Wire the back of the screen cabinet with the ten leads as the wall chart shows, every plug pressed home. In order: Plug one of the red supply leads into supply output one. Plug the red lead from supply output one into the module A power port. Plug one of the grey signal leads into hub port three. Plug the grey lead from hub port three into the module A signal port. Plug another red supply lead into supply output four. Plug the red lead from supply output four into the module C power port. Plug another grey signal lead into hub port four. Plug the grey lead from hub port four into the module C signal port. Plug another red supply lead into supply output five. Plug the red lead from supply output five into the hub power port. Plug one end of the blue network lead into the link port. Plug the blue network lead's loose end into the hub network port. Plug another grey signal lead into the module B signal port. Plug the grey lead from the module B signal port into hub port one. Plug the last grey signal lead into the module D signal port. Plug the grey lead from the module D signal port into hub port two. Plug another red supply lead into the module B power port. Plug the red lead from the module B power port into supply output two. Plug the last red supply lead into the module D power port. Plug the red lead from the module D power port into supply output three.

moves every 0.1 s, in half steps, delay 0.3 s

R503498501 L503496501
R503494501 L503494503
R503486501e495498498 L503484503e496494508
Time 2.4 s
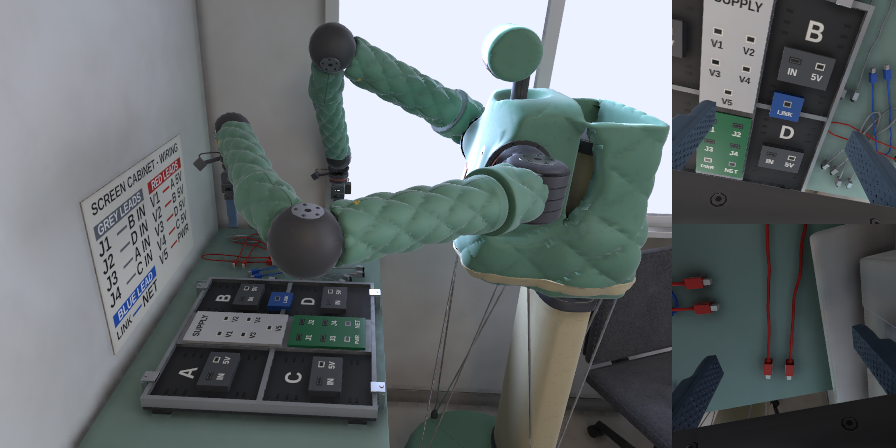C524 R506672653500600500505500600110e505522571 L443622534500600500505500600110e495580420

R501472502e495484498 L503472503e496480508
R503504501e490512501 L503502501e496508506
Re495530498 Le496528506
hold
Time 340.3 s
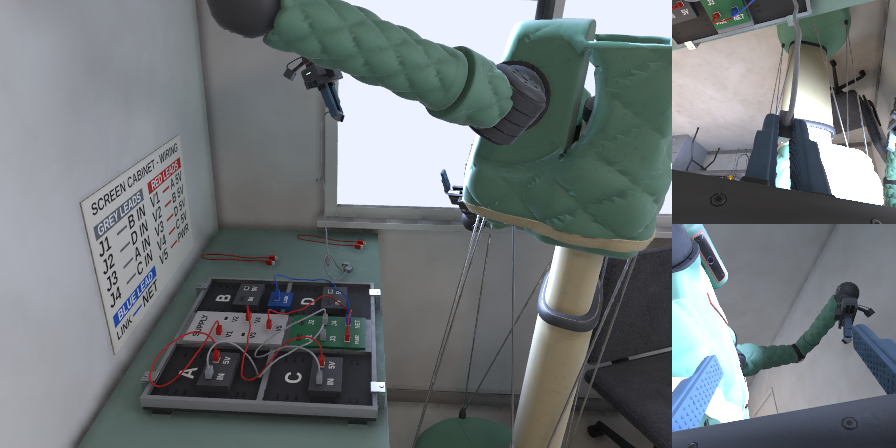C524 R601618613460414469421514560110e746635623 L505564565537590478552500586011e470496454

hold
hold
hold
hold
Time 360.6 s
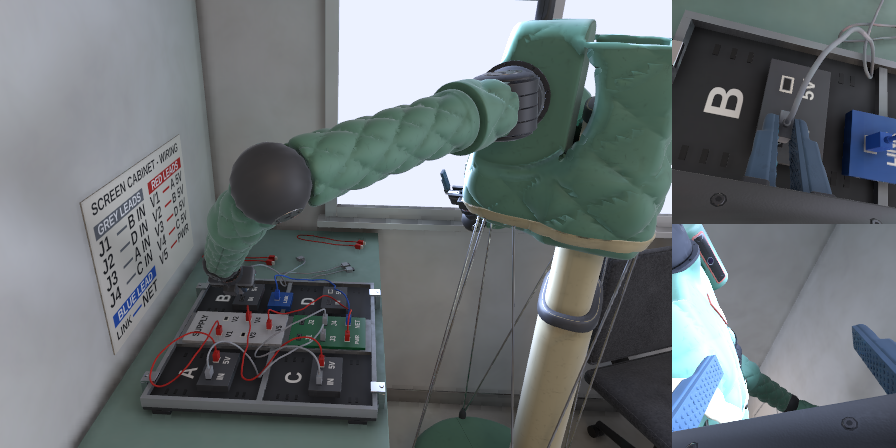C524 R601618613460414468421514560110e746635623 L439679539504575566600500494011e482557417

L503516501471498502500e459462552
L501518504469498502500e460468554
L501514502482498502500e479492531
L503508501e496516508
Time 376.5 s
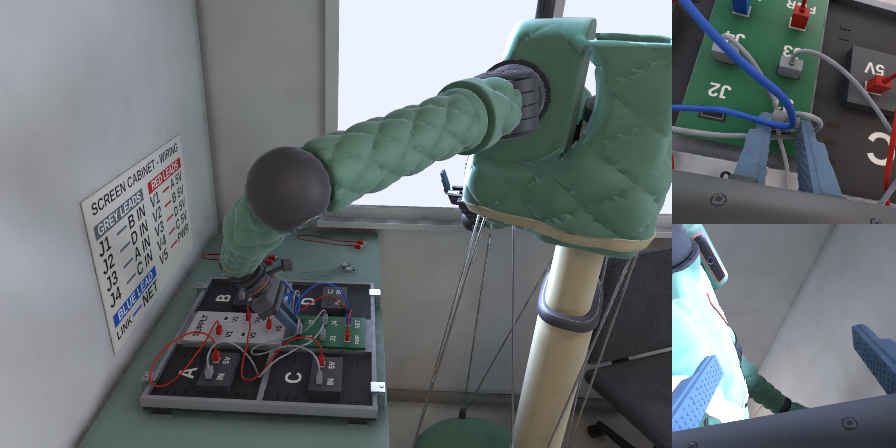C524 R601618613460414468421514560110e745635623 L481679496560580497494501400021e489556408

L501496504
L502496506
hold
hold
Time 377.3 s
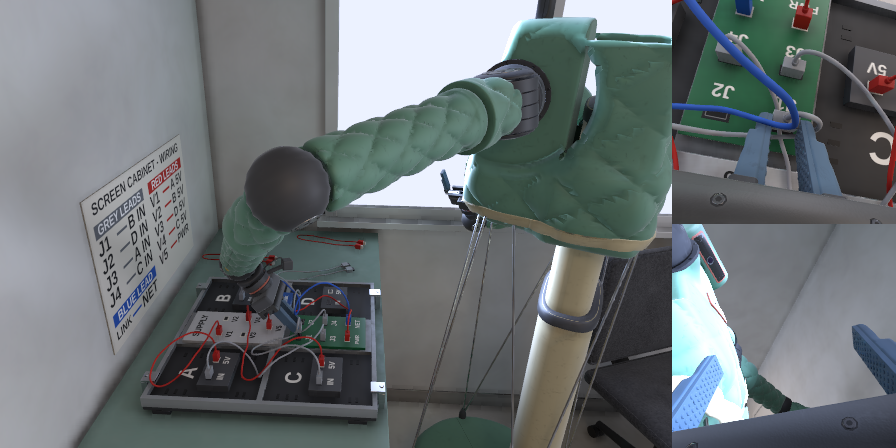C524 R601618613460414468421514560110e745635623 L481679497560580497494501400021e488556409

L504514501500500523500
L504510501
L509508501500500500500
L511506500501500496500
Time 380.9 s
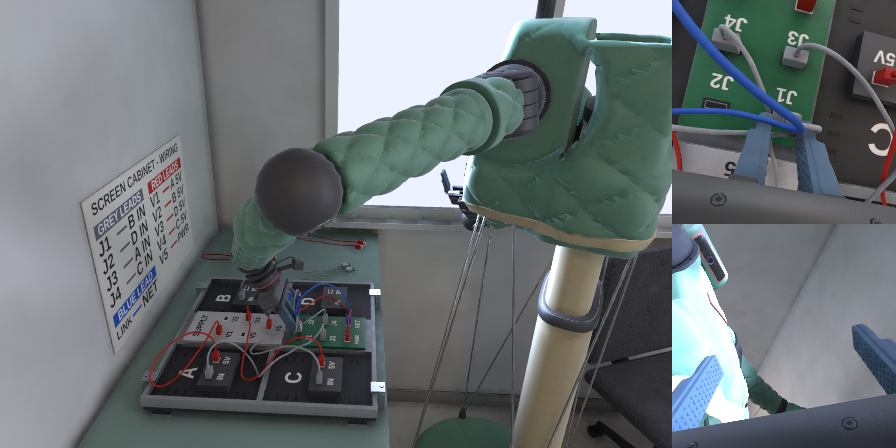C524 R601617613460414468421514560110e746635623 L480679496546589497495499400021e493555404

L501498502501500502500
hold
hold
hold
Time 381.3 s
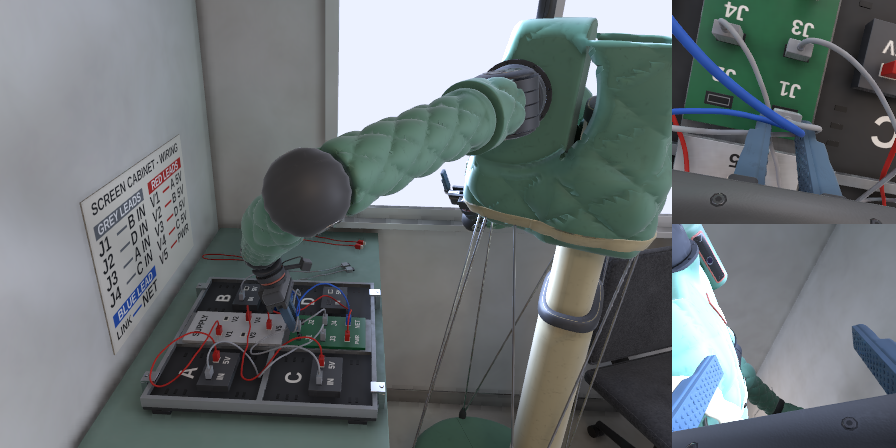C524 R601618613460414469422514560110e745635623 L480679497535594498495499400021e495555402

hold
L504496499
L506498498
L504498499
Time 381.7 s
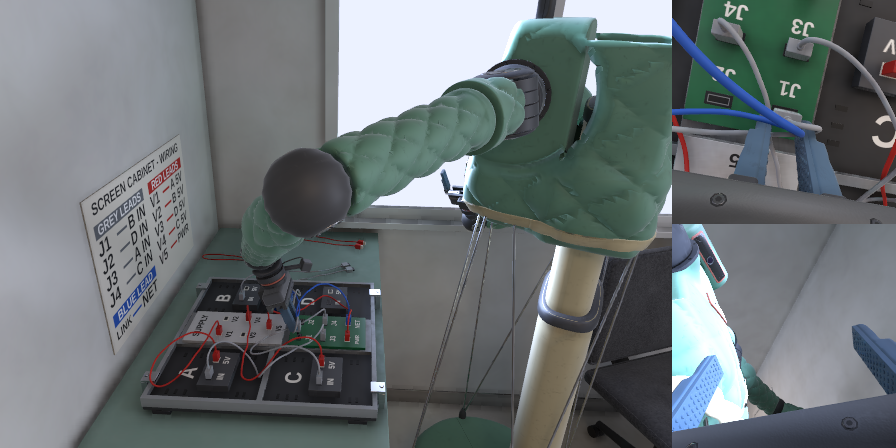C524 R601617613460414468421514560110e745635623 L480679497534594498494500400021e495554401

hold
hold
hold
L504508501500500517500e500496500
L504516501500500532500
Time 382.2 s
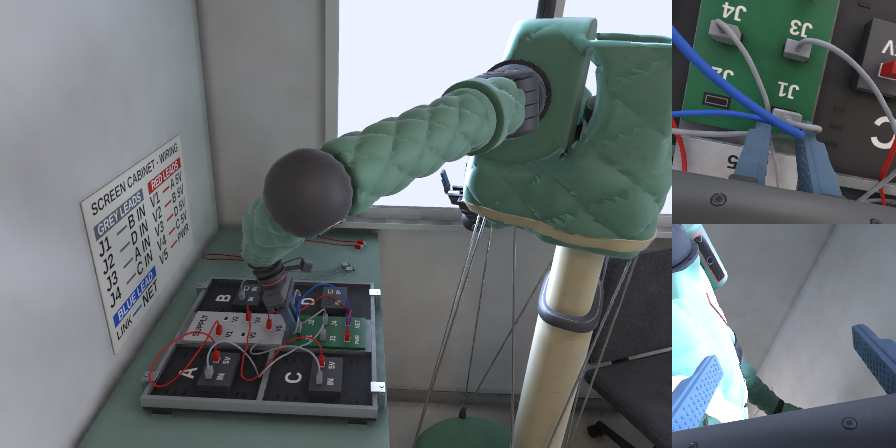C524 R601618613460414468421514560110e745635623 L480679496534594498494500400021e496554401

L505516502501500527500
L505510502
L509506501
L513502500501500496500
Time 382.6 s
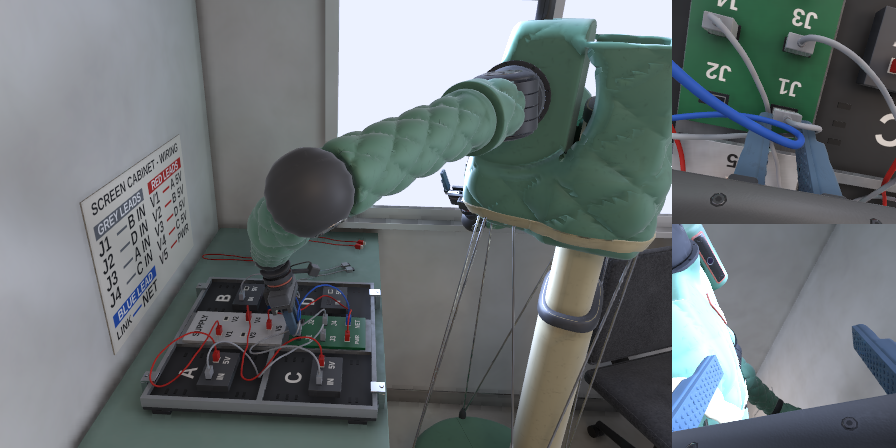C524 R601618613460414468421514560110e745636623 L480681496525597498494499400021e496554400

L513504500500500487500
L510506499499500479500
L503508501498500477500
L497510503498500482500
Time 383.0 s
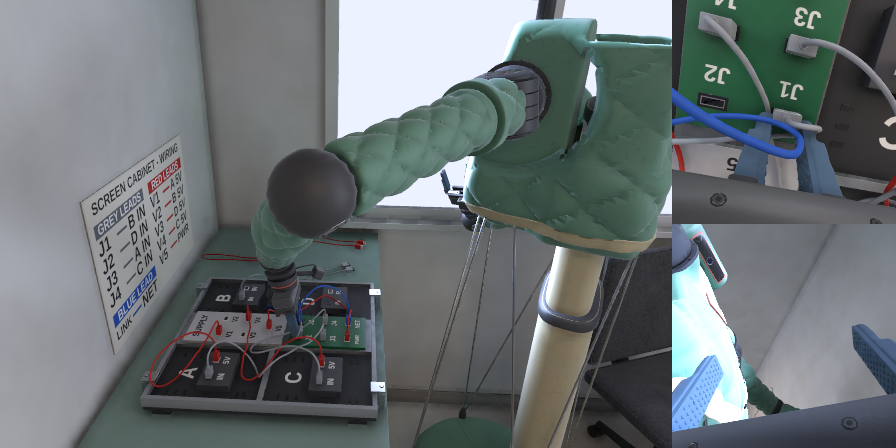C524 R601618613460414469422514560110e745636623 L481683497521598499494500400021e497554400

L494510502499500490500
L492510501
L495510498
L501512497
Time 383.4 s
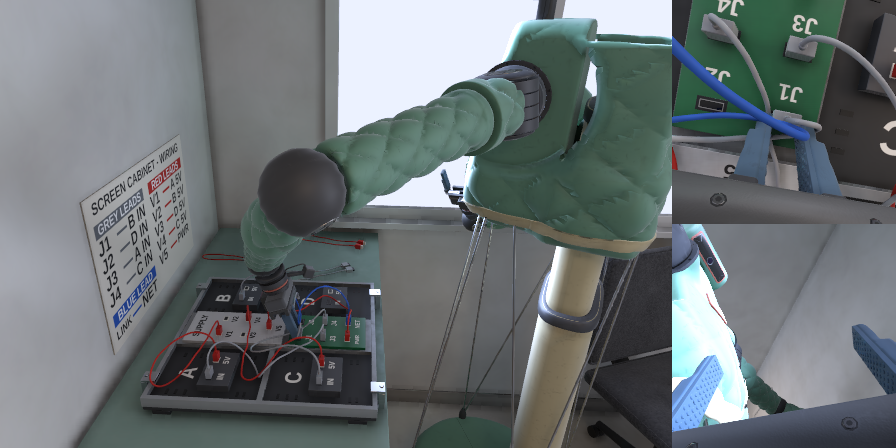C524 R601618613460414468421514560110e745635623 L481684497535594497494499400021e493555403

L504508499
L504506501
L503506501
hold
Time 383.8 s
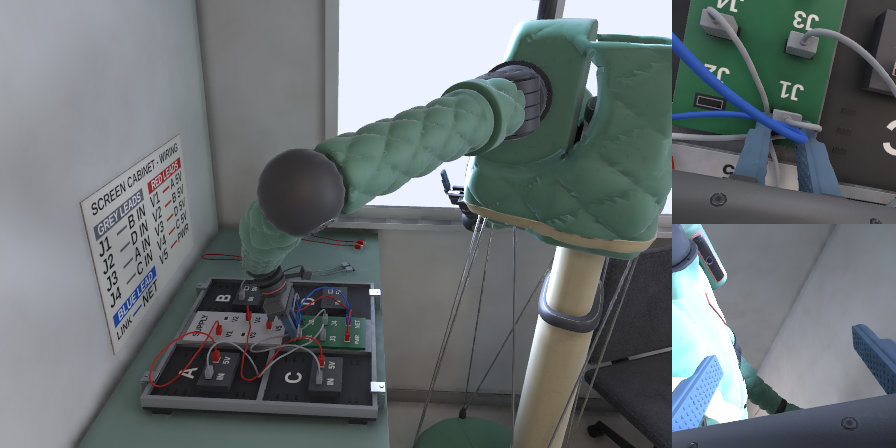C524 R601618613460414469421514560110e745636623 L480685497535593498494500400021e493556404

L503502501
L503500501
hold
L503498501
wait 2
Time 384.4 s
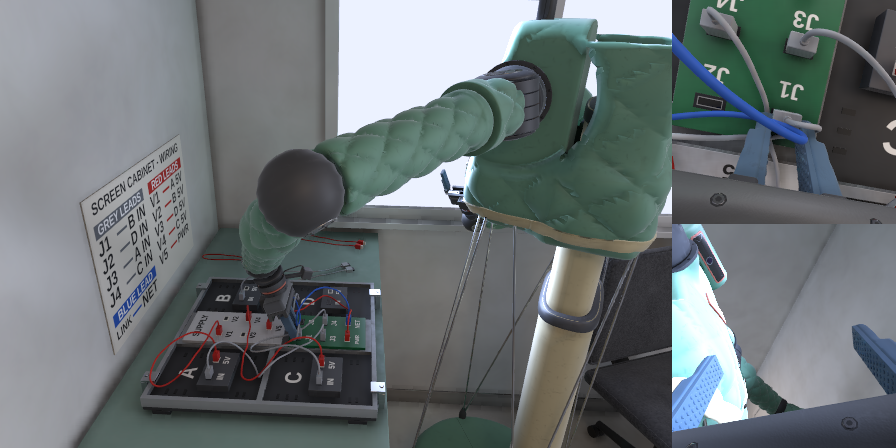C524 R601618613460414468421514560110e745636623 L480685497535594498494500400021e493556404

L503498501500500500510
hold
hold
hold
hold
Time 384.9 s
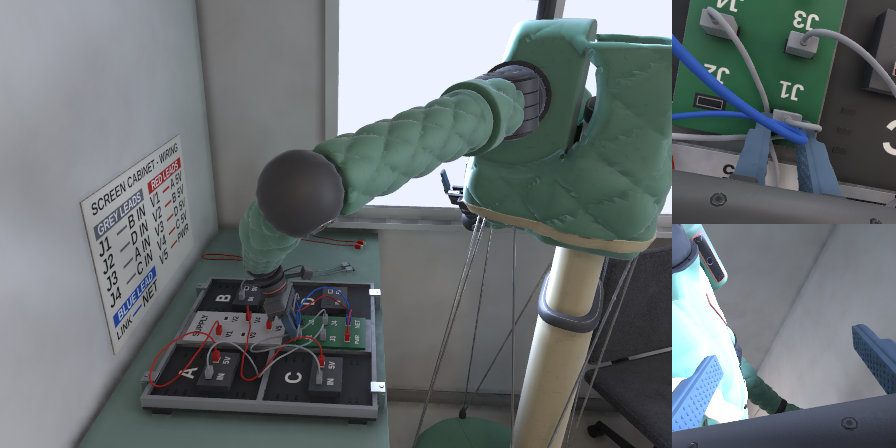C524 R601617613460414468421514560110e745636623 L480685497535594498494500400026e493556404

hold
L496478499
L487456500
L480436503
L478428503
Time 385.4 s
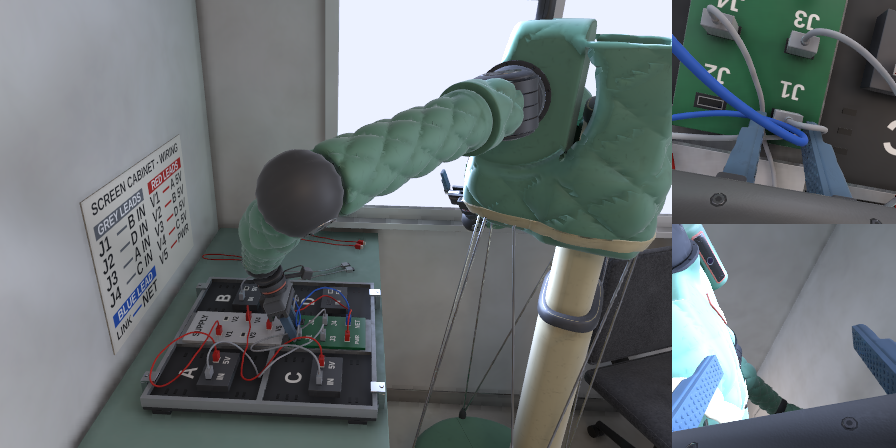C524 R601617613460414468421514560110e746635623 L480685497535594498494500400031e493556404

L478424503
L478418503498498501500e514478485
L484414514497492499500e507476491
L491412529495480498500
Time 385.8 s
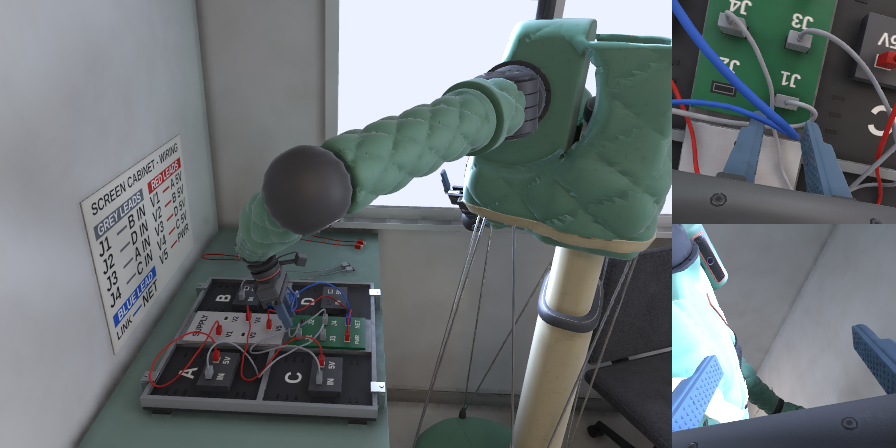C524 R601617613460414468421514560110e746635623 L476674497535594498494500400031e496553401

L506438553490458495500
L522468575484440491500
L530486587483432487500
L532488591480430486500
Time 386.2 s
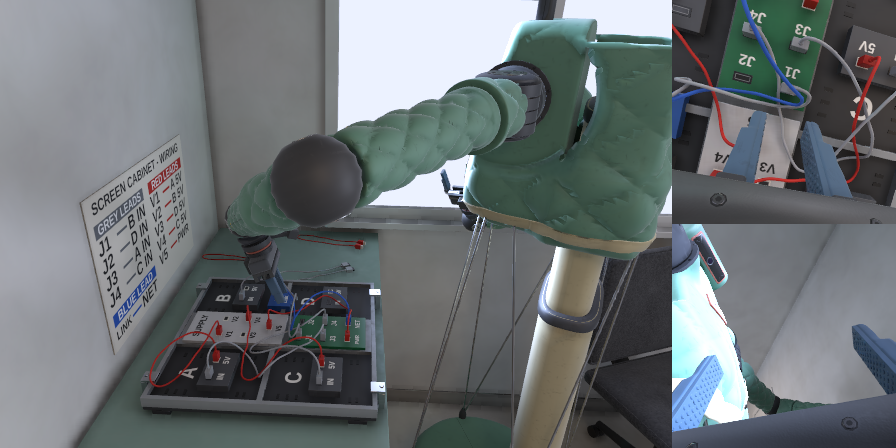C524 R601617613460414468421514560110e746635623 L472657499535594499501498400031e498549398

L533490588478430484500e451502553
L532488586475432483500e450496556
L531490584473434484500
L531494582471434483500
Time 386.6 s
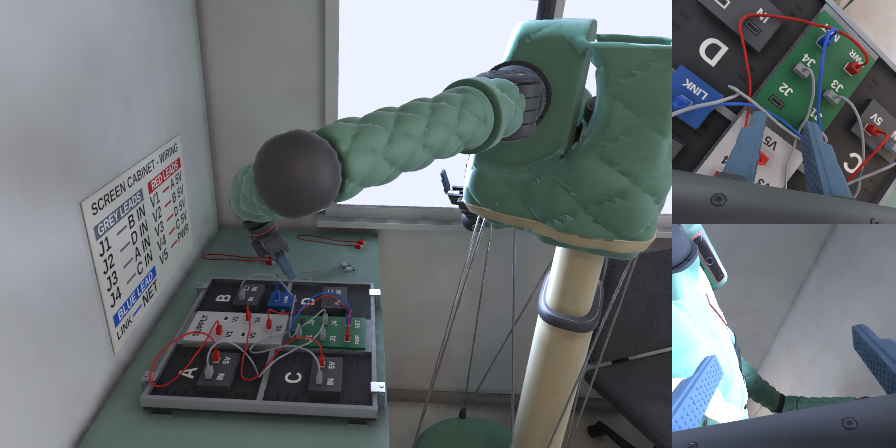C524 R601618613460414469421515560110e745636623 L477653516542591505544485411031e491549406

L531498582470436481500
L531498582467436480512e452502568
L530502581466438480500e452500574
L528506579464438481500e455502573
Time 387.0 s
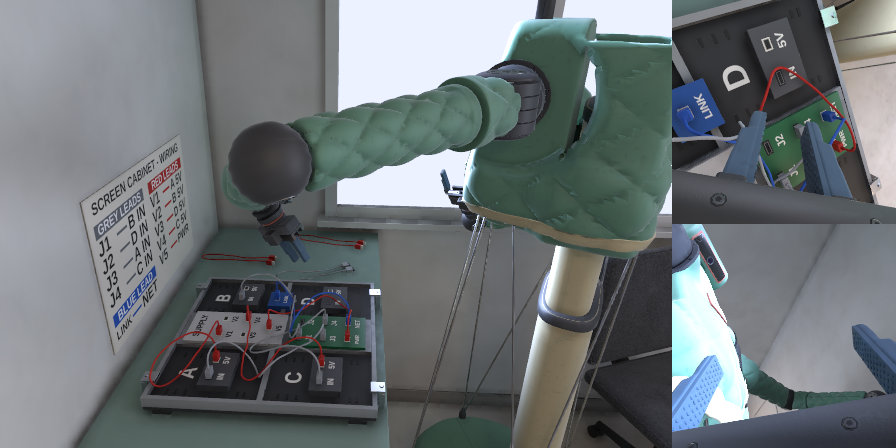C524 R601618613460414469421514560110e746635623 L483651533549587509576463446031e481549417

L529510577463440479500e459506571
L530514574463442479500e461512577
L528514573460442478500e464514578
L524516570459442478500e466510580
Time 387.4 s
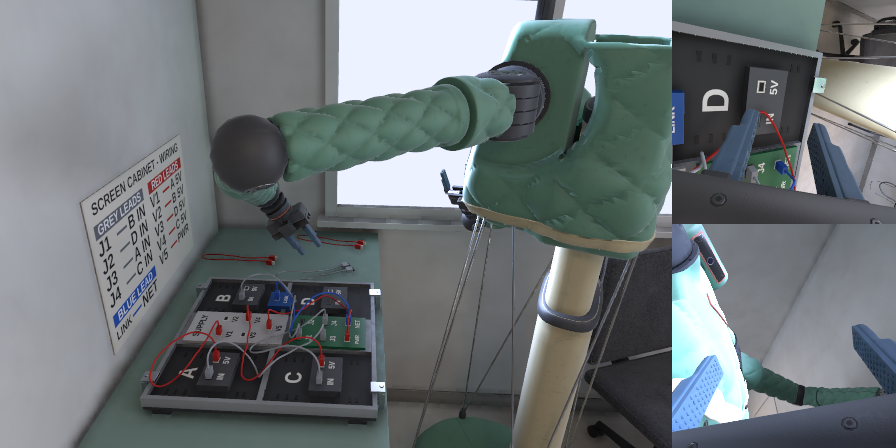C524 R601617613460414469421514560110e746635623 L488652550556582512583444494043e471550432

L526520567457444479500
L526522569455444480500
L526524569455444480500
L524524568455446480500e476512584
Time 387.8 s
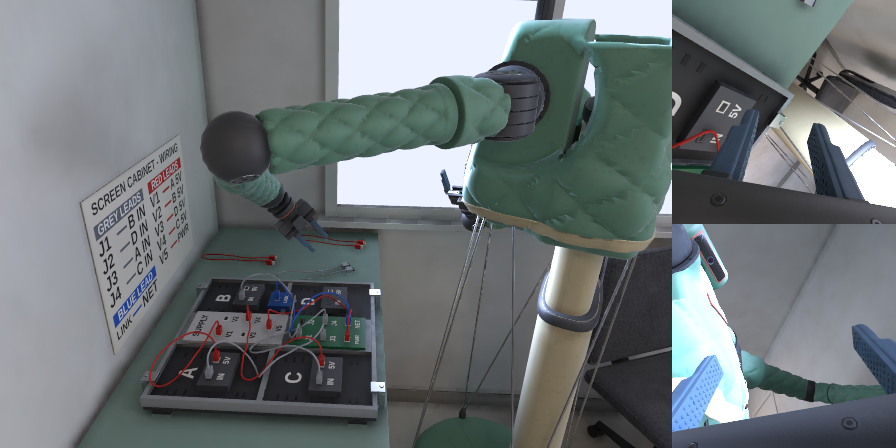C524 R601618613460414469421514560110e746635623 L493656565563576514565438543043e463552448

L523524566453446480500e478504584
L525524565453448480500e485522577
L524524564453448480500e491536565
L524524562453450480500e496550550
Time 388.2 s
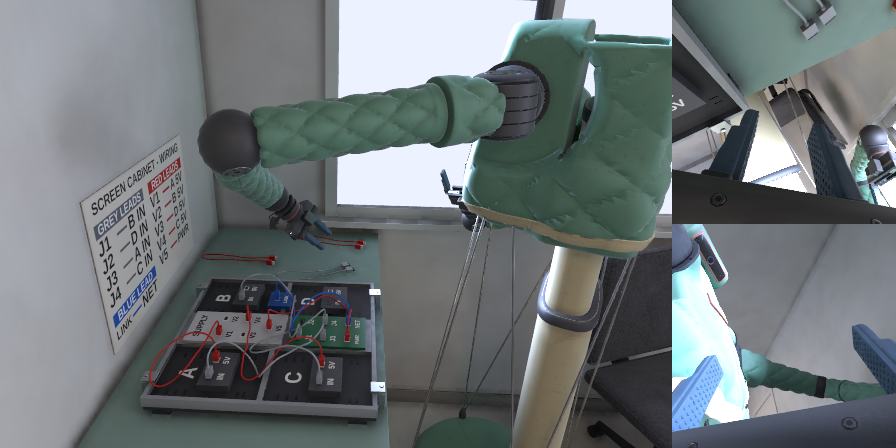C524 R601618613460414469421514560110e746635623 L498661579568571516532451581043e458554464

L520524557455452482500e499550547
L518530547462458483500
L512536530478474491500
L506540513
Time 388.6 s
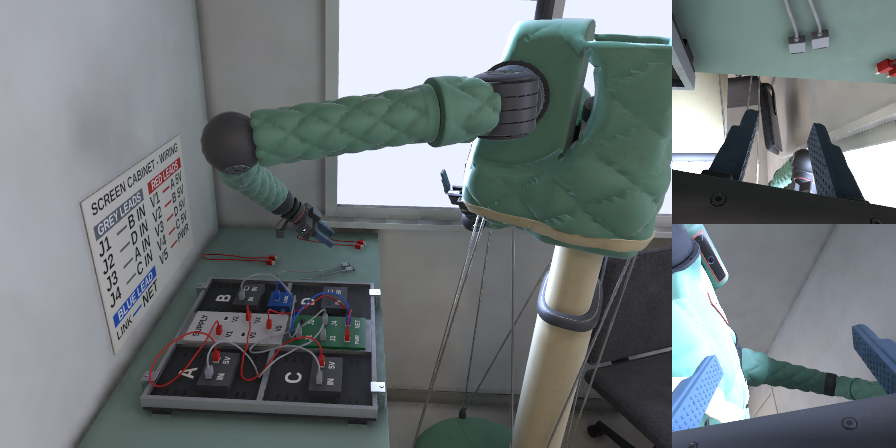C524 R601618614460414469421514560110e746635623 L502667593572567518493481598043e456560478

L503530501
L502510499500500500500
L501498497
hold
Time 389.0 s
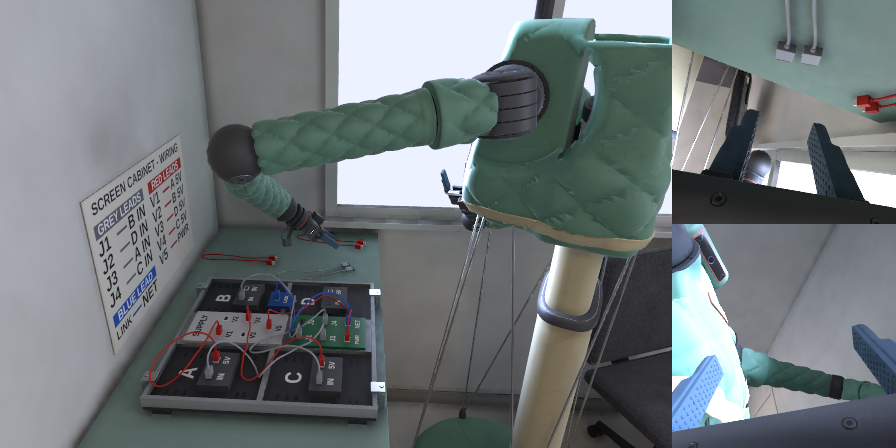C524 R601618614460414469421514560110e746635623 L505675600573565520473500596043e456567485

hold
hold
hold
hold
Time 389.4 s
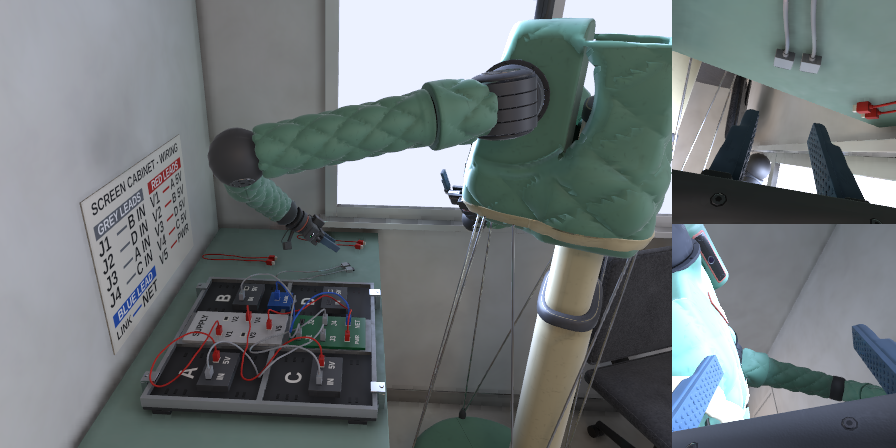C524 R601618614460414469421514560110e746635623 L505676600574565520473501596043e456568485

hold
L507516489499500504518
L512534479499500509500
L517550469498502511500e500506506
L519552468498502511500e500506511
L517550471498500511500
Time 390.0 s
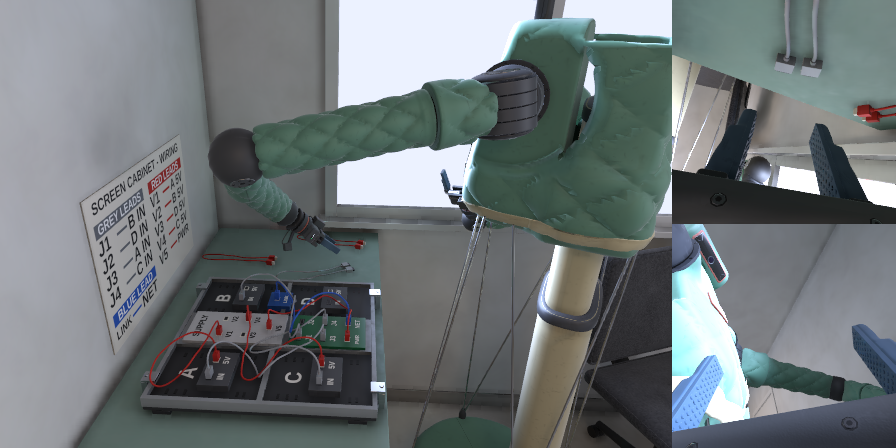C524 R601618614460414469421514560110e746635623 L505678598572566520473500596057e456568485

L513546476497500510500
L508538487
L504532494
L502526499
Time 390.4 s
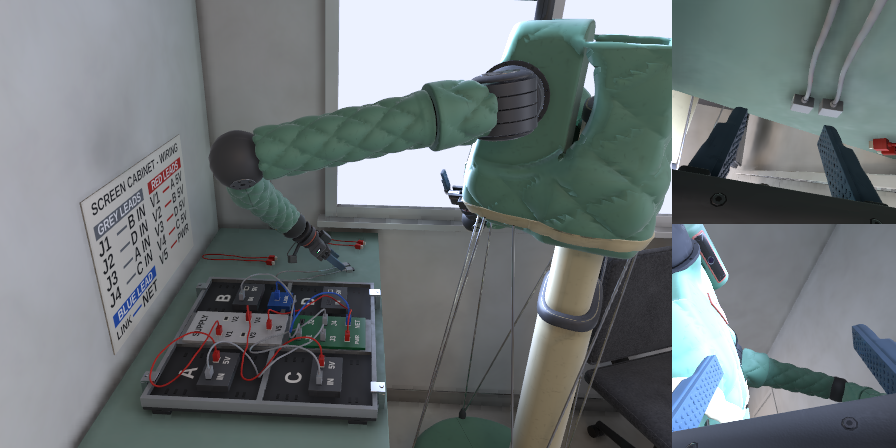C524 R601618614460414469421514560110e746635623 L508689593567572519474500596061e456570486

L499522504501500502500
L500514511
L496504520
L494496525e499502528
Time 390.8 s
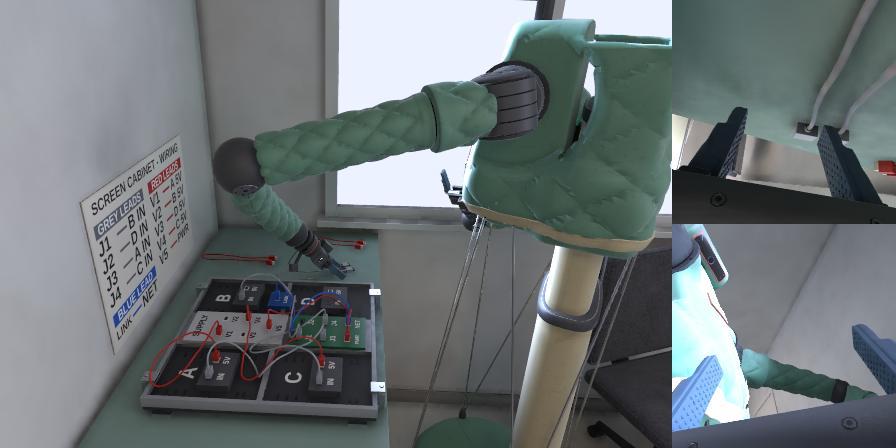C524 R601618614460414469421514560110e746635623 L509696592566573518474500597061e457573487

L495492523
L496476514
L500458506500500500482
L499436503
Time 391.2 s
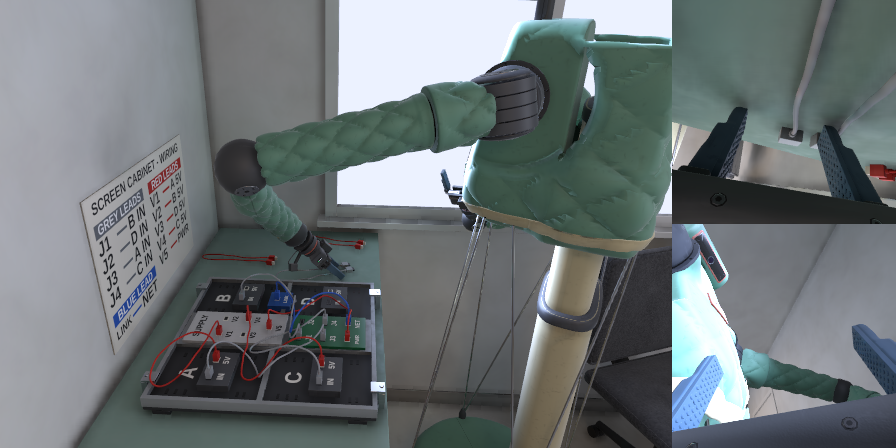C524 R601618614460414469421514560110e746635623 L508697595566573518474500597061e457575491

L498426501e492454488
L496428499e492454490
L497444499e495466491
L500466500
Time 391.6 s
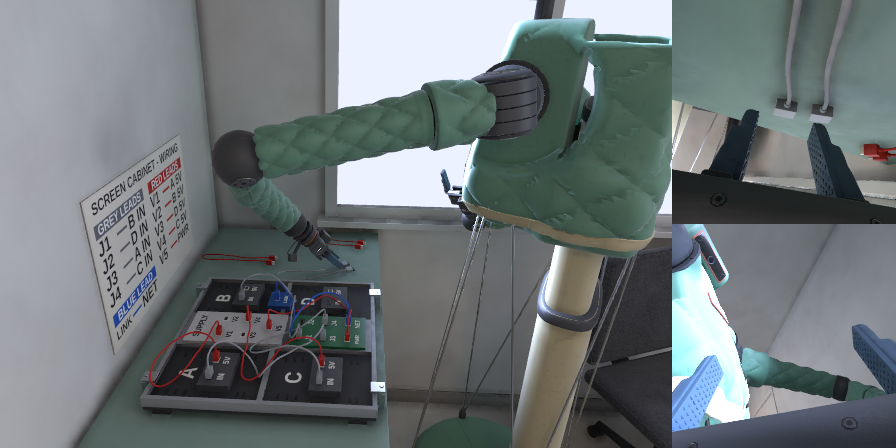C524 R601618614460414469421514560110e746635623 L507688598566573518474500597043e456571491

hold
hold
hold
L513514502501500497488
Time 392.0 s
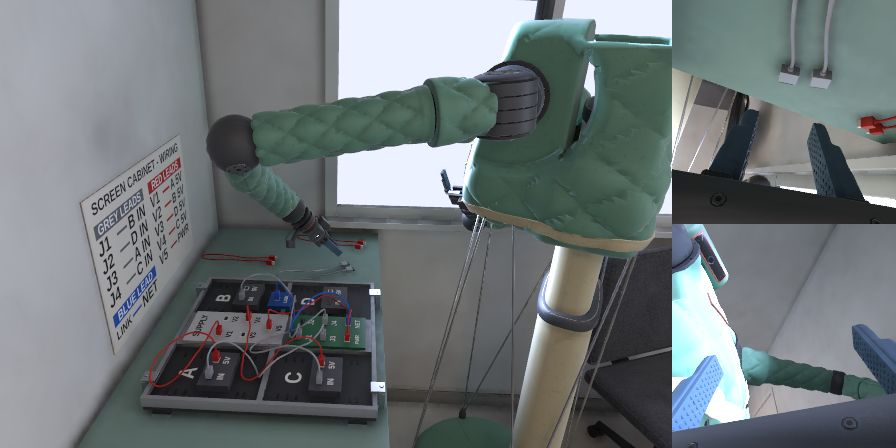C524 R602618614460414469421514560110e746635623 L506679598566573518474500597043e455562489

L527532505501498496500
L536550506500498494500
L535552509502498493500
L529550505e509548520
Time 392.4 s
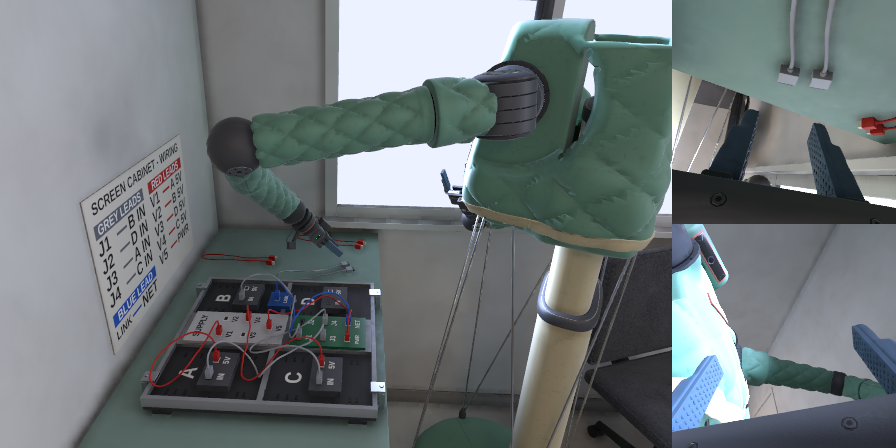C524 R601618614460414469421514560110e746635623 L508681598567572518474500597033e455564489

L520540502
L513532502
L509528501
L504516499
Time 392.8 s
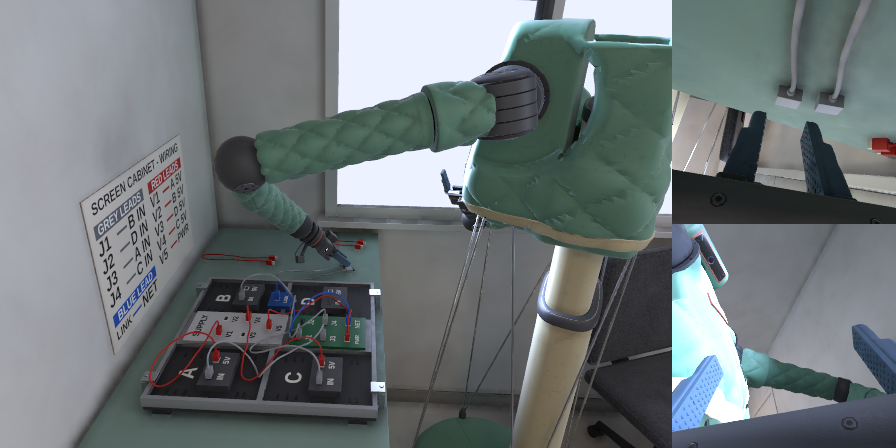C524 R601618614460414469421514560110e746635623 L514690600569569519473501596031e457574492

hold
hold
hold
L502496499
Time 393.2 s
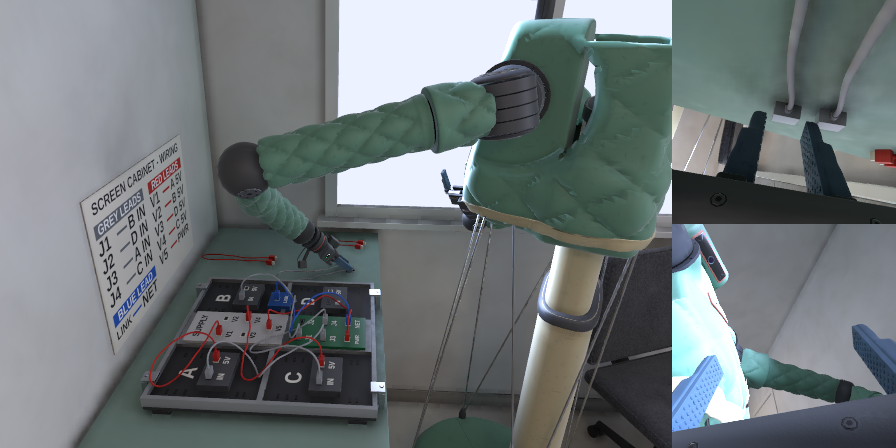C524 R602618613460414469421514560110e746635623 L515695600569569520473499596031e457577494

L503486501
L503484501
hold
hold
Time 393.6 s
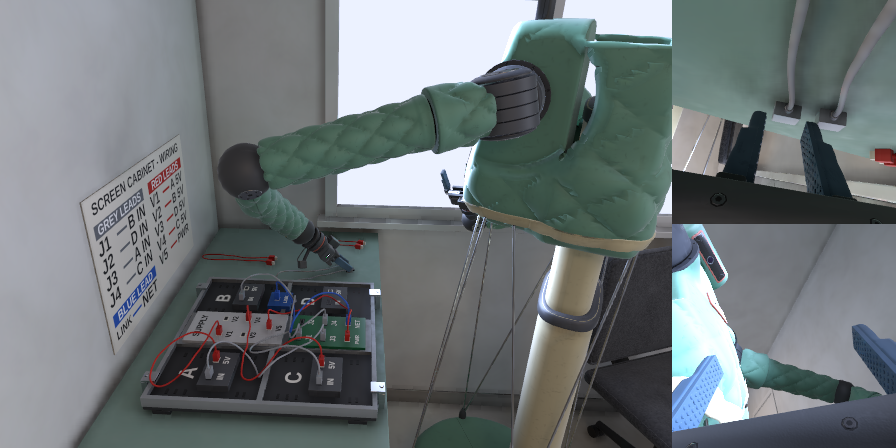C524 R601618614460414469421515560110e746635623 L515695600570569520473499596031e458578493

hold
hold
hold
L501500496
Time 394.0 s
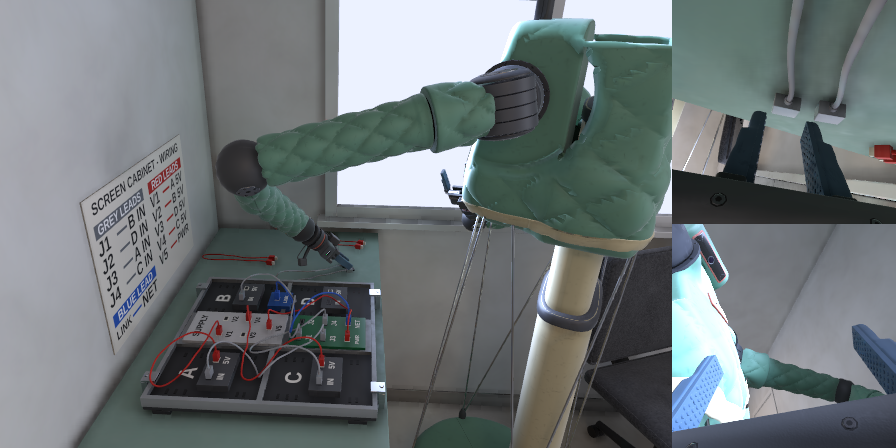C524 R601618614460414469421514560110e746635623 L515693601569570519473500596031e457576494

L502504493502498499500
L502506493
L502508495
L502508499
L502510499
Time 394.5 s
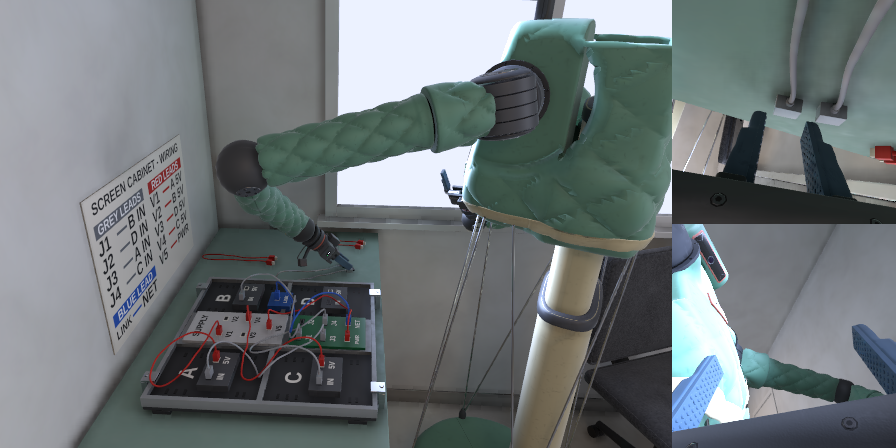C524 R601618614460414469421514560110e746635623 L515694600569570519473500596031e457577493

L500506500
Le500500511
hold
hold
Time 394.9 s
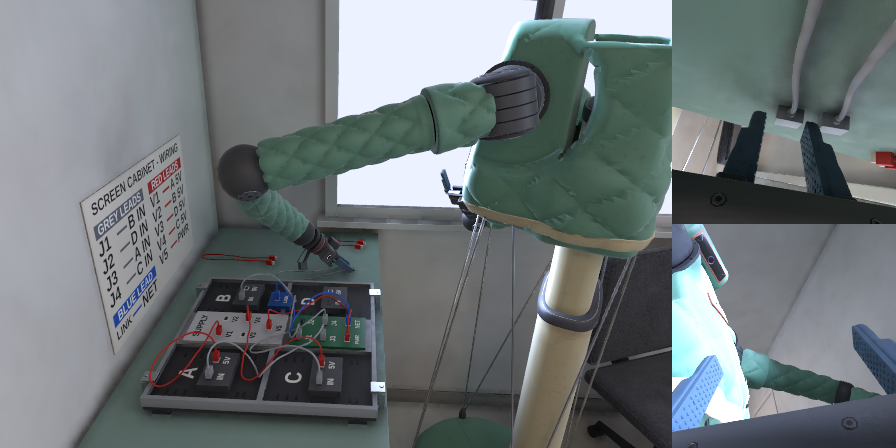C524 R601618614460414469421514560110e746635623 L516696600569569520472500596031e458579493

L503498497500500500469
hold
L501498497
hold
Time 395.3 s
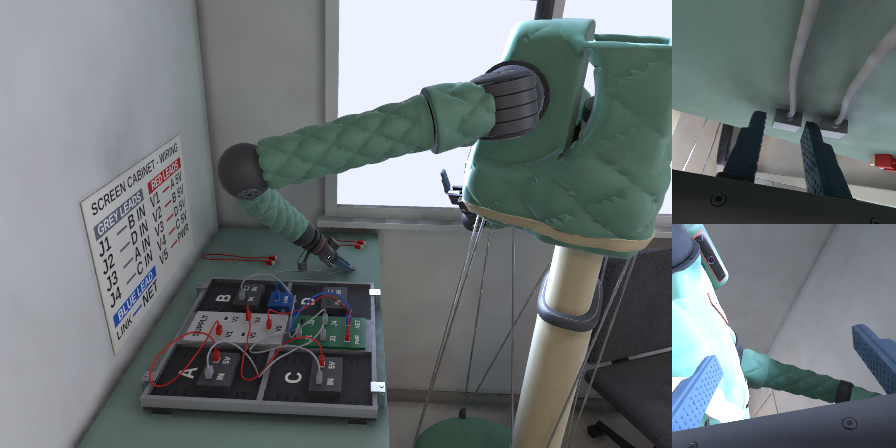C524 R601618614460414469421514560110e746635623 L515696600569569520472500596031e458578493

hold
hold
L502476499
L502450499
L499420498
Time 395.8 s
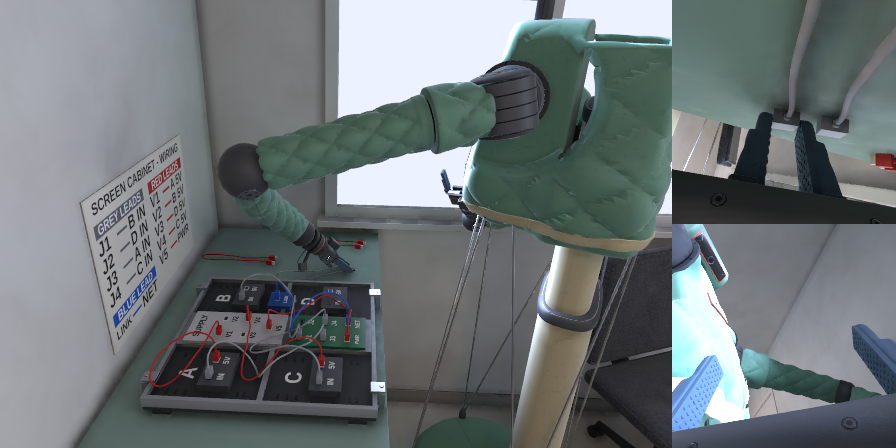C524 R601618614460414469421514560110e746635623 L515696600569569520472500596021e458578493

L501404496501504502500e489442481
L500406487512516504500e491442474
L496424476526530508500
L494448466537544510500
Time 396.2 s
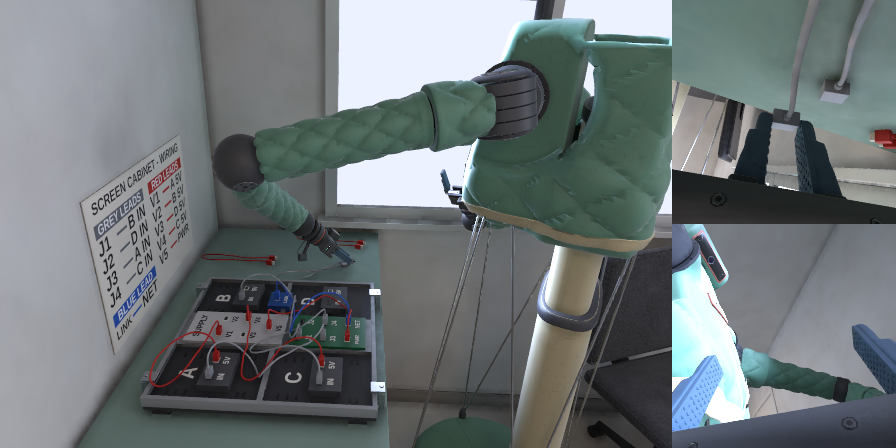C524 R601618614460414469421514560110e746635623 L515685600569569521472499596021e456573491

L491460461544552512500
L491468456547556513500e509506446
L489468457549556513500e511508445
L492468458549556513500e511506447
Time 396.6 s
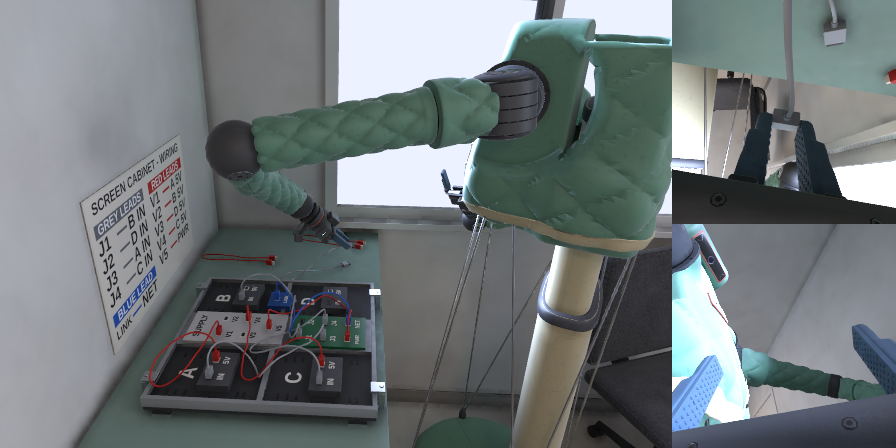C524 R602618614460414469421514560110e746635623 L514672595569570518496479598021e456564483

L492470458547556513500e512506449
L492468458547556513500e512500449
L492470458544556512500e511500454
L489470455546556511500e513498453
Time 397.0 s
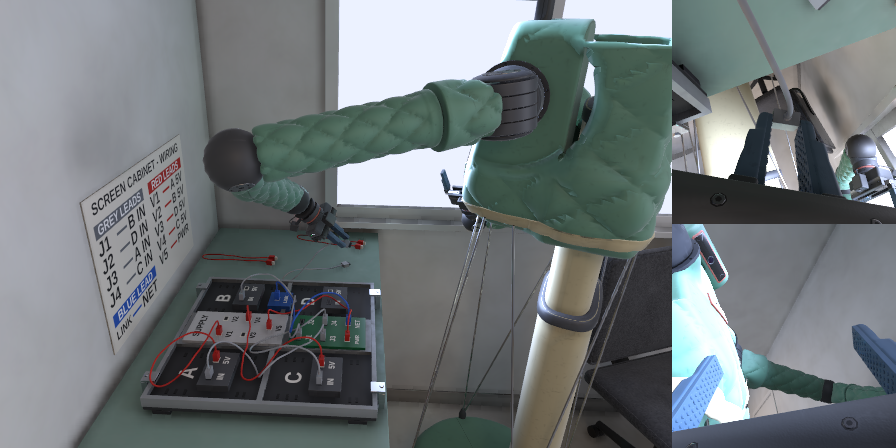C524 R601618613460414469421514560110e746635623 L512665586569571515535449578021e458565470

L491472456546556510500e515504452
L490474453548556509500e517502452
L492478452547556507500e518504454
L489482451548558509500e519502451
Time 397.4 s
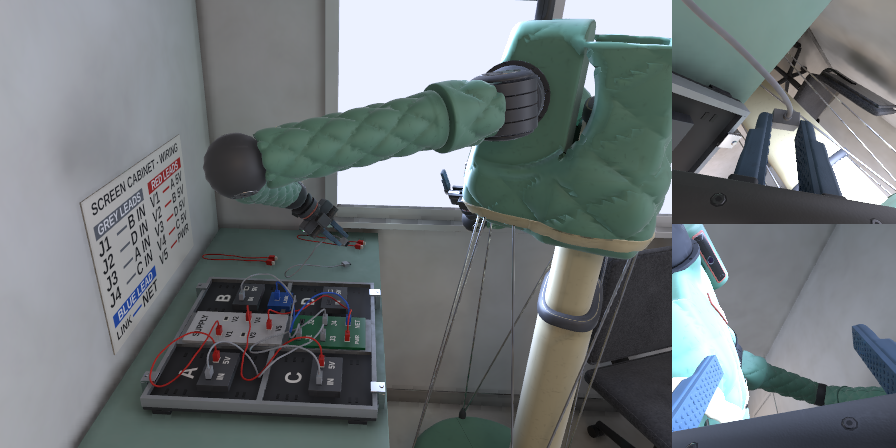C524 R601618613460414469421514560110e746635623 L509660577568573512564434538021e461564460

L489486449548558509500e520502453
L487490445548558509500e520500455
L488494447545558508500
L487498445544560506500
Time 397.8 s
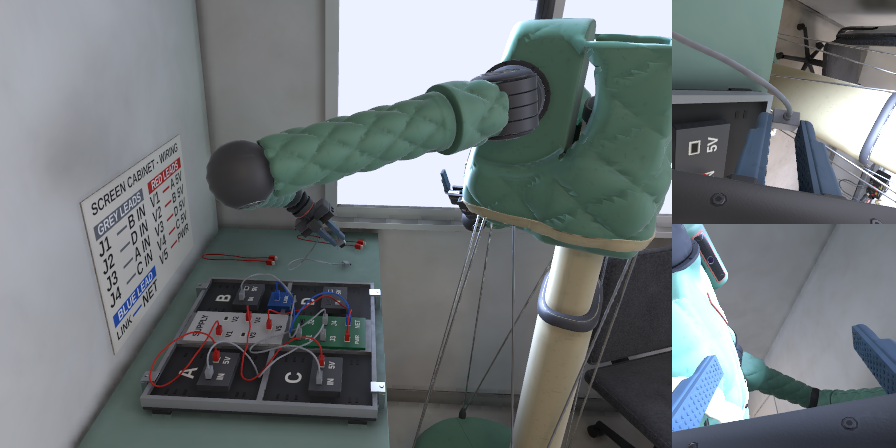C524 R601617613460414468421514560110e746635623 L507656567567573509574434486021e465565449

L487504445544560504500
L489508444546560503500
L489508444546560503500e519502468
L488510443545560501500e519500468
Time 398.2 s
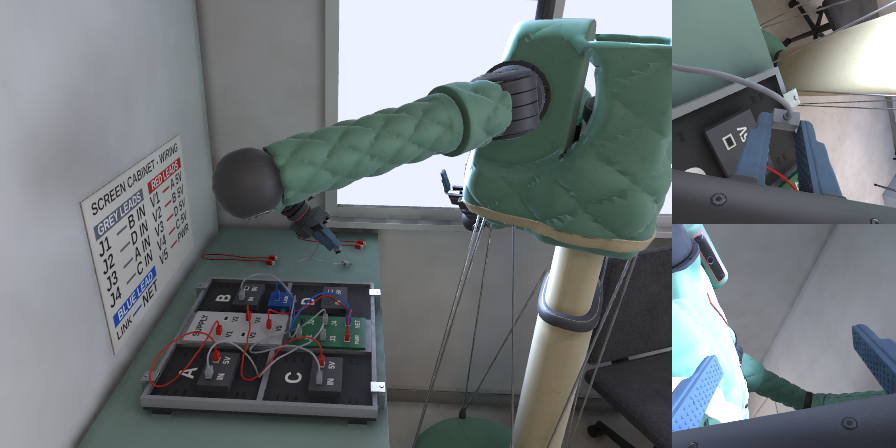C524 R601618613460414468421514560110e746635623 L504655556567574505560449438021e469565439

L488510447542558500500e517502471
L490512448540556499500e517506475
L491514455540552499500e514506480
L495528468527538499500
